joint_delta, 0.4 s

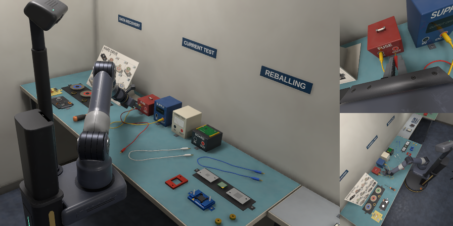R joints -50 63 61 -67 40 -82, 598 446 74, 77 1 -64, 1 -100 0, 10. Torso joints 529. Base. Camera -516 -1078 1018, 59 66 -46, 76 -64 6

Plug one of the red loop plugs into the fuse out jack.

R507513491498485493490 B500500500
